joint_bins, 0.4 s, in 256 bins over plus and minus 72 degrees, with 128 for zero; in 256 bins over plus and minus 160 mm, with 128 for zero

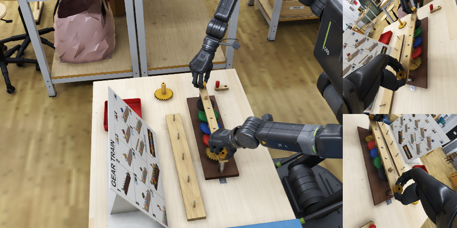R joints 118 42 -146 106 86 -14 20, 478 -182 109, -1 0 -100, 72 70 -1, 20, tips 15 29 124, 24 64 125, 6 66 125, -10 42 56, -22 42 51. L joints 106 51 -127 102 105 -26 -17, 478 188 109, -1 0 -100, -57 82 1, 21, tips 16 -29 124, 24 -64 125, 6 -65 125, -10 -43 56, -22 -42 50. Torso joints 304. Base. Camera 734 971 1084, -8 -71 -70, -99 12 -2

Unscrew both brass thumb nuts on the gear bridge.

110 140 156 120 162 107 65 15 128 128 128 128 128 128 128 128 128 128 128 128 128 128 128 133 127 122 136 85 130 189 16 128 128 128 128 128 128 128 128 128 128 128 128 128 128 128 127 128 128 128
